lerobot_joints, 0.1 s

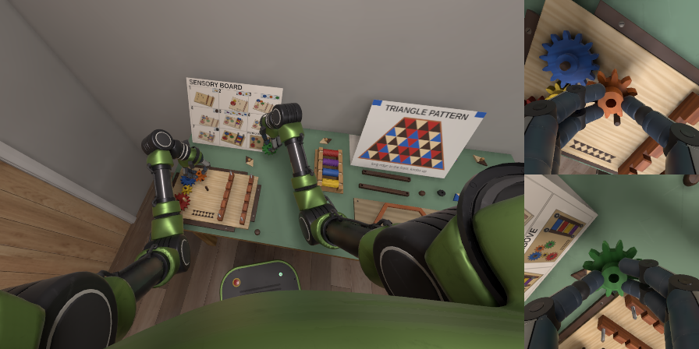R joints -7 18 99 15 -79 159, 614 -128 141, 0 0 -100, -87 -50 0, 15, tips 0 -16 144, 12 16 145, -12 16 146. L joints 4 15 94 41 -102 105, 558 181 89, -1 0 -100, 12 -99 0, 16, tips 0 18 145, 12 -15 146, -12 -14 146. Torso joints 650. Base. Camera 99 -11 838, 48 -8 -88, -16 -99 0
{"right_j1.pos": -6.9, "right_j2.pos": 17.7, "right_j3.pos": 98.7, "right_j4.pos": 14.9, "right_j5.pos": -79.0, "right_j6.pos": 159.2, "right_grip.pos": 12, "right_thumb_x.pos": 0.0, "right_thumb_y.pos": -16.3, "right_thumb_z.pos": 144.5, "right_index_x.pos": 11.5, "right_index_y.pos": 15.6, "right_index_z.pos": 145.5, "right_middle_x.pos": -11.5, "right_middle_y.pos": 16.1, "right_middle_z.pos": 145.7, "left_j1.pos": 3.8, "left_j2.pos": 14.9, "left_j3.pos": 93.7, "left_j4.pos": 41.2, "left_j5.pos": -102.5, "left_j6.pos": 104.7, "left_grip.pos": 12, "left_thumb_x.pos": 0.0, "left_thumb_y.pos": 18.1, "left_thumb_z.pos": 145.2, "left_index_x.pos": 11.5, "left_index_y.pos": -14.7, "left_index_z.pos": 145.7, "left_middle_x.pos": -11.5, "left_middle_y.pos": -14.4, "left_middle_z.pos": 145.9, "t1.pos": 650.4, "forward.pos": 0.0, "left.pos": 0.0, "turn_left.pos": 0.0}

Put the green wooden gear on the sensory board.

{"right_j1.pos": -6.9, "right_j2.pos": 17.7, "right_j3.pos": 98.8, "right_j4.pos": 14.9, "right_j5.pos": -79.0, "right_j6.pos": 159.2, "right_grip.pos": 0, "right_thumb_x.pos": 0.0, "right_thumb_y.pos": -4.9, "right_thumb_z.pos": 140.2, "right_index_x.pos": 11.5, "right_index_y.pos": 5.4, "right_index_z.pos": 141.7, "right_middle_x.pos": -11.5, "right_middle_y.pos": 4.4, "right_middle_z.pos": 141.9, "left_j1.pos": 4.5, "left_j2.pos": 15.1, "left_j3.pos": 91.6, "left_j4.pos": 42.6, "left_j5.pos": -101.3, "left_j6.pos": 104.1, "left_grip.pos": 1, "left_thumb_x.pos": 0.0, "left_thumb_y.pos": 8.7, "left_thumb_z.pos": 142.1, "left_index_x.pos": 11.5, "left_index_y.pos": -6.1, "left_index_z.pos": 142.6, "left_middle_x.pos": -11.5, "left_middle_y.pos": -8.1, "left_middle_z.pos": 143.8, "t1.pos": 650.4, "forward.pos": 0.0, "left.pos": 0.1, "turn_left.pos": 0.0}
